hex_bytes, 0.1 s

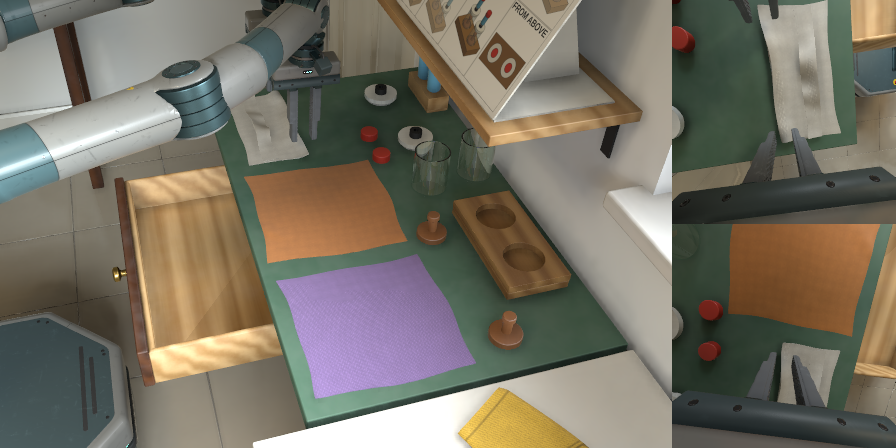R -54 877 1280, -3 100 -1, -96 -3 -28, 29. L -117 877 1471, -3 100 -1, -96 -3 -28, 29. Base. Camera 1720, 1 66 75, 100 -1 0

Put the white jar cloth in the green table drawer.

80180684B800800800C6A8027FD84E800800800C5F800800800
